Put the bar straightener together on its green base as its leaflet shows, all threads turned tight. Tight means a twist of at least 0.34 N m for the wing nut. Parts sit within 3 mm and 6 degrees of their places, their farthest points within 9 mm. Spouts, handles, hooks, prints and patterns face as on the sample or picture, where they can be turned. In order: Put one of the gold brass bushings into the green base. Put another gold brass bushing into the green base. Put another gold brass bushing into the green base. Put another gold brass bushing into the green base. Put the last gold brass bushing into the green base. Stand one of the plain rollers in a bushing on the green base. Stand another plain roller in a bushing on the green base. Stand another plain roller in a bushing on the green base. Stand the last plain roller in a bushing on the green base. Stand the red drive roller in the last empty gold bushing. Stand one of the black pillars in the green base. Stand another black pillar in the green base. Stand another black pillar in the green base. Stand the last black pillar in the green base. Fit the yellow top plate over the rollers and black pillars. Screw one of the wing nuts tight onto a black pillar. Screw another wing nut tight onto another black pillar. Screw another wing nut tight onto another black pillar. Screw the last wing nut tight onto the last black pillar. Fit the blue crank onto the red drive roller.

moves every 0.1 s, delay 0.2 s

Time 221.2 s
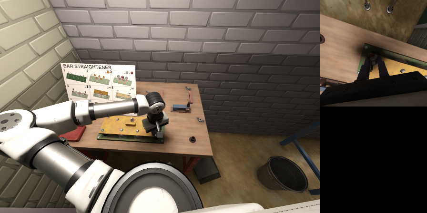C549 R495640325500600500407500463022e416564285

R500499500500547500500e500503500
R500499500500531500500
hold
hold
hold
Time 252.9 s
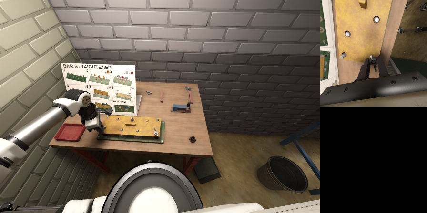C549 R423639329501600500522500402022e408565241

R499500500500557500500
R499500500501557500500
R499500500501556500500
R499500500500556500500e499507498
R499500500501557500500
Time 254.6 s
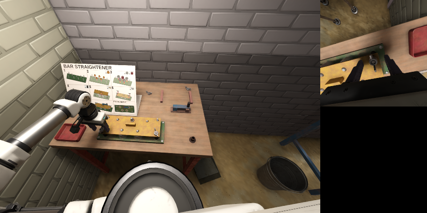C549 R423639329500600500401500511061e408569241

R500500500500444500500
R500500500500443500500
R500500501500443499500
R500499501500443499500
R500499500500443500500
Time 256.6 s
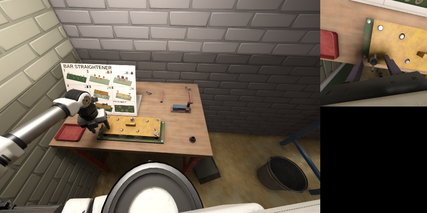C549 R423639329500600500591500542061e409562242

R500500499500443500500
R500500500500443500500
R500500500499443500500
R500500500499444500500
R499500500500444500500
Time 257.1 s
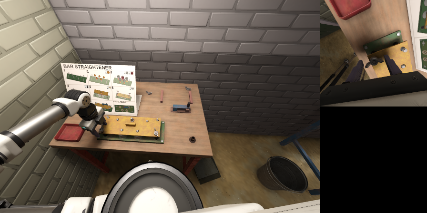C549 R423639329501600500513500599061e409558243

R500500500500443500500
R500500500500443500500e502494502
R500500500499447500500
R500500500500465500500
hold
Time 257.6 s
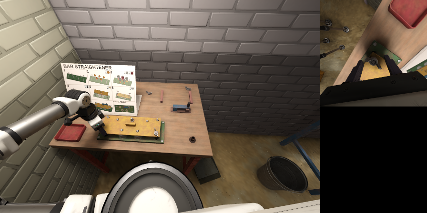C549 R423639329500600500424500565061e410553244

R500500500500498500500
R500500500500500500460
R500500500500500500460
R500500500500500500460
hold
R500500500500501500460
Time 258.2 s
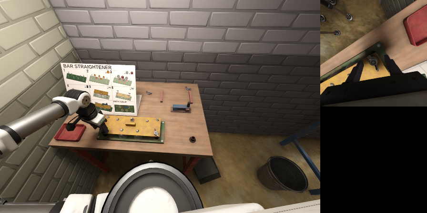C549 R423639329500600500408500538058e411552244

R500500500500501500463
R500500500500500500500
hold
hold
hold
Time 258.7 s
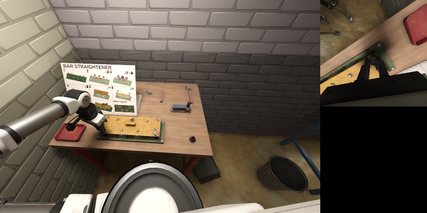C549 R423639329501600500408501539022e411552244

R499500501500522500500
R499500501500545500500
R499500501500556500500
R500500500501557500500
R500500500501557500500
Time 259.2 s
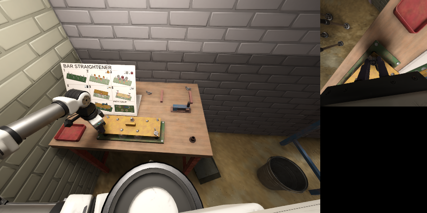C549 R423639329501600500430501571022e410553244

R500500500500557500500e497512497
R500500500501557500500
R500500500501557500500
R500500500501557500500
R500500500501557500500
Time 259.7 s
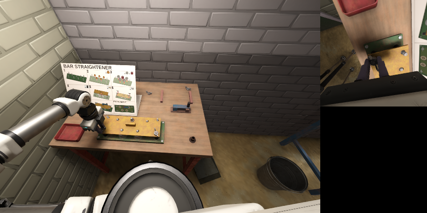C549 R423639329500600500522500598022e409558243

R500500500501557500500
R500500499501557499500
R500500499500557499500
R500500499500557499500
R499500499500557499500
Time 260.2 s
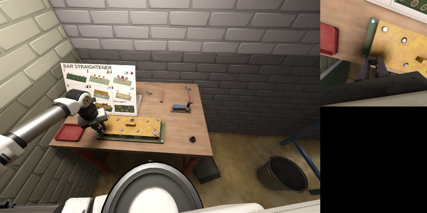C549 R423639329500600500594500534022e409561242

R499500499500557500500e499509497
R499500499500557500500
R499500499500557499500
R499500499500557500500
R499500499500556500500
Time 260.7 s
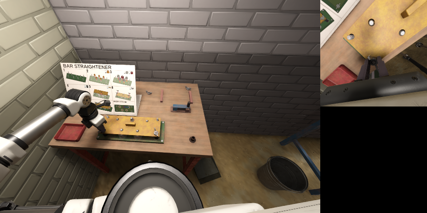C549 R424639329500600500573500431022e408564242

R498500500500556500500
R498500500500557500500
R498500500501557500500
R498500500501557500500
R498500500501557500500
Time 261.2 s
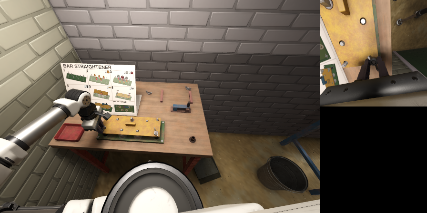C549 R424639329501600500492500400022e408566242

R498500500501557500500
R498500501501557500500
R499500501501557500500
R499500501501557500500
R499500501501553500539e499507497
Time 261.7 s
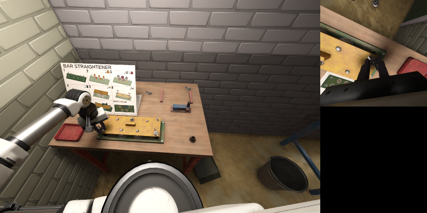C549 R423639329501600499412500453022e408567242

R499500501501535500500
hold
hold
hold
hold
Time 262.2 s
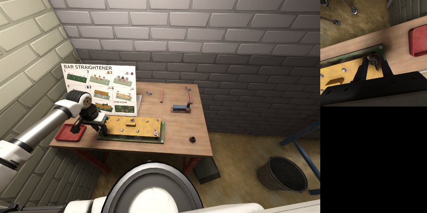C549 R423640329500600500401500513041e408570241

hold
hold
R500500500500478500500
R500500500500456500500
R500500500500444500500
R500500500500443499500
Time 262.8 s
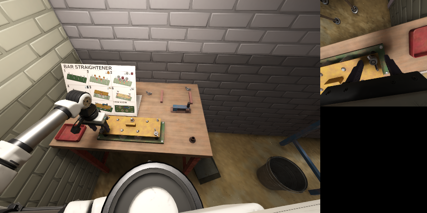C549 R423640329500600500400500493061e408570241

R500500500500443499500
R500500500500443500500
R500500500499443500500
R500500500499443500500
R500500500500443500500
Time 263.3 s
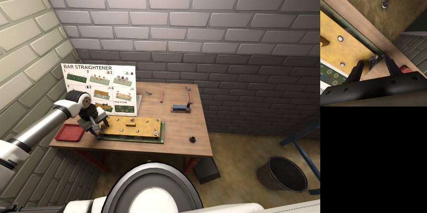C549 R423640329501600500444501417061e408568241

R500500500500443500500
R500500500500443500500
R500500500500443500500
R500500500500444500500
R500500500500444500500
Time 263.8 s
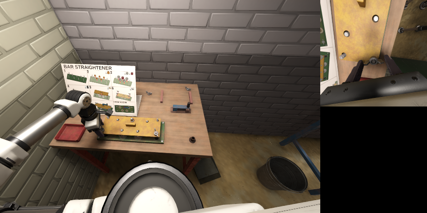C549 R423640329500600500539500408061e408566242

R500500500500443500500
R500500500500443500500
R500499500500443500500
R500500500500443500500
R500500500500443499500
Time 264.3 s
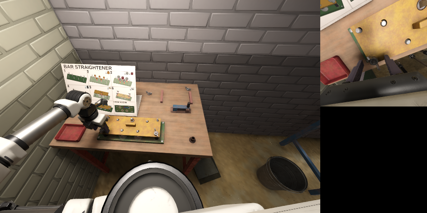C549 R423640329500600500600500493061e408563242

R500500500500443499500e501498500
R500500500499443500500
R500500500499443500500
R500500500500443500500
R500500499500443500500
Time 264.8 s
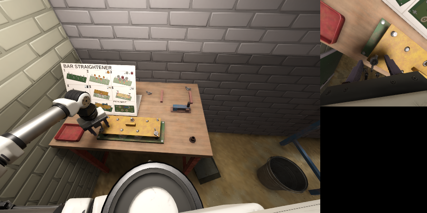C549 R423639329501600500559500580061e409560243

R500500500499443500500
R500500500499443500500e501495502
R500500500500443500500
R500500500500444500500
R500500500499443500500
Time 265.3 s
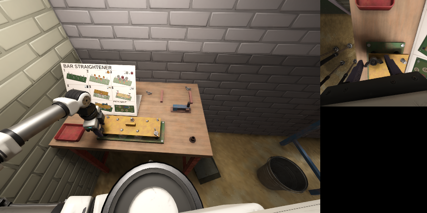C549 R423639329501600500473500596061e409557243

R500500500499447500500
R500500500500465500500
hold
hold
R500500500500500500460
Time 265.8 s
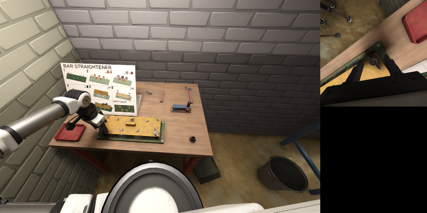C549 R423639329501600500408501539061e410552244

R500500500500500500460
R500500500500500500460
hold
R500500500500500500460
R500500500500500500460
R500500500500500500471
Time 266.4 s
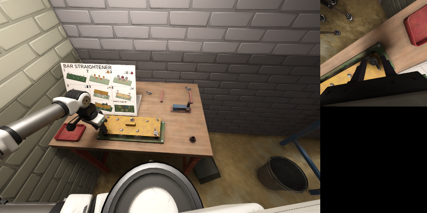C549 R423639329501600500408501538036e411552244

hold
hold
hold
R499500500500523500500
R499500500500545500500
R499500500500556500500e497511497
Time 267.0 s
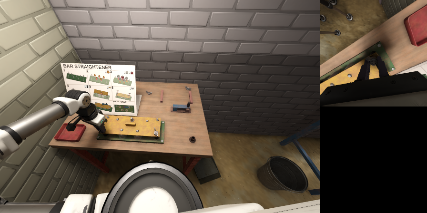C549 R423639329501600500408501540022e410552244

R500500500501557500500
R500500500501557500500
R500500500501557500500
R500500500501557500500
R500500500501557500500
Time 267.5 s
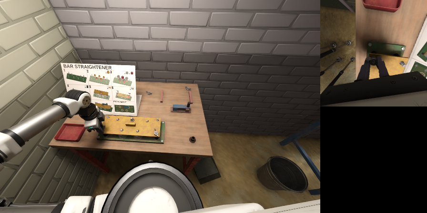C549 R423640329501600500492500600022e409558243

R500500500501557500500
R500500500501557500500e499509497
R500500500501557500500
R500500500501557499500
R499500500501557499500
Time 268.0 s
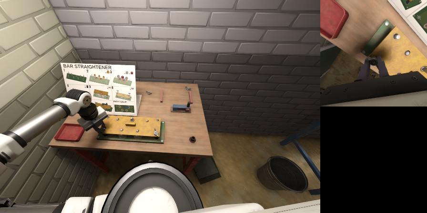C549 R423639329500600499573500568022e409560243

R499500499501557499500
R499500499501557499500
R499500500501557499500
R499500500500557499500
R499500500500556499500
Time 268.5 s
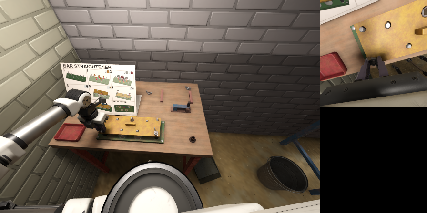C549 R423639329500600500597500475022e408562242

R499500500500556500500
R499500500500557500500
R499500500500557500500
R499500500500557500500e499507499
R498500500500557500500
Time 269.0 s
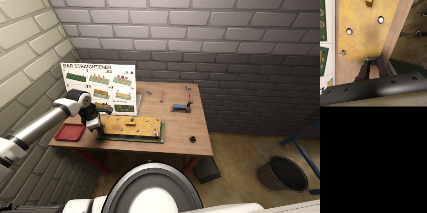C549 R424639329500600500531500405022e408565242

R498500500500557500500
R499500500500557500500
R499499500501557500500
R499499500501557500500
R499499501501557500500
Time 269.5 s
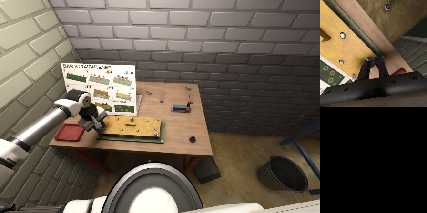C549 R423640329501600500437500423022e408567241

R499499501501557500500
R499499501501553500539
R499499501501535500500
hold
hold
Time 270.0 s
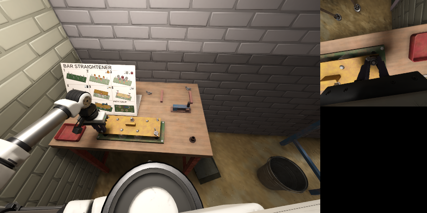C549 R423640329500600500400500507022e408568241

hold
hold
hold
hold
R500501500500478499500e500503501
R500500500499456499500
